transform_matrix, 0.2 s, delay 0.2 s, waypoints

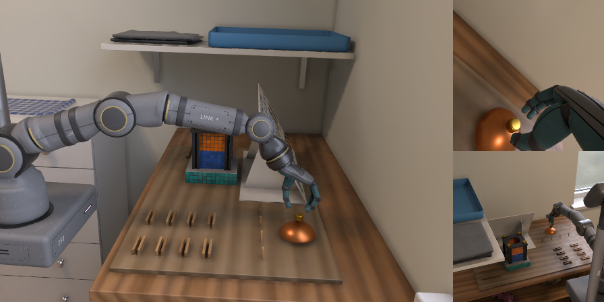R 721 57 896, -1 0 -100, 99 -11 -1, 32, tips 13 17 104, 20 62 105, 6 61 105. Base. Camera 600 -832 1344, -6 94 -34, 100 7 3
matrix: 0.108 0.994 -0.010 0.721 0.994 -0.108 0.001 0.057 0.000 -0.010 -1.000 0.896; gripper: 0.032; thumb: 0.013 0.017 0.104; index: 0.020 0.062 0.105; middle: 0.006 0.061 0.105
base: 0.000 0.000 0.000

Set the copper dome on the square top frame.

matrix: 0.109 0.994 -0.005 0.722 0.994 -0.109 0.000 0.056 0.000 -0.005 -1.000 0.896; thumb: 0.012 0.016 0.104; index: 0.021 0.062 0.105
base: 0.000 -0.001 0.000
